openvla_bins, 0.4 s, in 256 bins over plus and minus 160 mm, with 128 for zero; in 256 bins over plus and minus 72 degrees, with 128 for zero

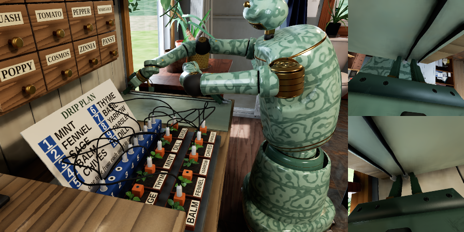R -259 -135 1345, -70 54 46, -25 42 -87, 21. L 229 -79 1222, 71 70 9, 31 -43 85, 25. Base. Camera 463, -1 -90 -44

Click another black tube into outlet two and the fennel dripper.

128 128 128 128 128 128 50 136 130 126 128 128 128 59 128 128 128
